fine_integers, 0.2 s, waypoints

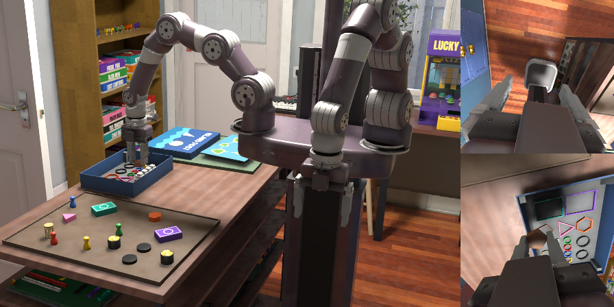R 33 -608 104, 0 1 -100, 1 -100 -1, 37. L 400 104 213, 0 0 -100, 0 -100 0, 94. Base. Camera 1451 322 738, -87 -36 -34, -39 92 2
3311,-60783,10397,-31354,-187,15,3672,39981,10432,21345,-31412,0,32,9400,0,0,0

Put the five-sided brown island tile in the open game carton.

427,-62510,8679,-31432,-328,70,2681,40058,10431,21314,-31413,1,19,9400,5,-30,-4
